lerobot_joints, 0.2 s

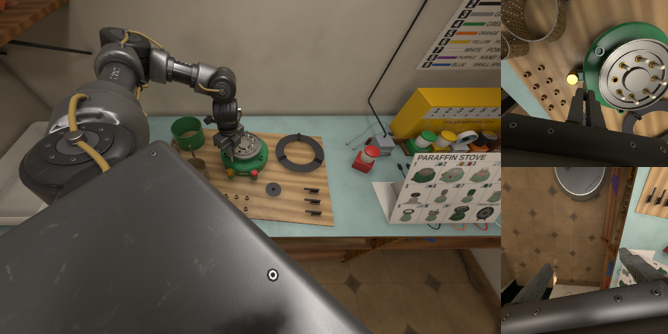R joints 133 43 -113 139 -72 26 -148, 375 -274 444, 0 0 -100, 48 88 0, 110. L joints 80 66 -104 111 -69 -12 44, 403 439 169, 0 0 -100, 100 1 0, 6. Torso joints 896. Base. Head 43 56. Camera 102 49 780, 41 39 -83, 69 -73 0
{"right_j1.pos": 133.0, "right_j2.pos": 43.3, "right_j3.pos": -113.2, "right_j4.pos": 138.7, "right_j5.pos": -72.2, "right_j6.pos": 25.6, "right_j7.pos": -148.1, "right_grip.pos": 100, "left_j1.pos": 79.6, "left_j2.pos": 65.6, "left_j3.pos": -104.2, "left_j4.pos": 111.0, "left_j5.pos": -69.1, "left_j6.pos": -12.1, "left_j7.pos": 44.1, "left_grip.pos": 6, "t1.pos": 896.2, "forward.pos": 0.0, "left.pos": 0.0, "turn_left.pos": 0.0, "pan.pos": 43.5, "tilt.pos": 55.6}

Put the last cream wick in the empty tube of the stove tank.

{"right_j1.pos": 133.0, "right_j2.pos": 43.3, "right_j3.pos": -113.2, "right_j4.pos": 138.8, "right_j5.pos": -72.1, "right_j6.pos": 25.7, "right_j7.pos": -148.1, "right_grip.pos": 100, "left_j1.pos": 81.4, "left_j2.pos": 62.4, "left_j3.pos": -102.7, "left_j4.pos": 101.7, "left_j5.pos": -70.8, "left_j6.pos": -8.0, "left_j7.pos": 38.9, "left_grip.pos": 0, "t1.pos": 896.2, "forward.pos": -0.2, "left.pos": 0.0, "turn_left.pos": 0.0, "pan.pos": 43.4, "tilt.pos": 55.6}
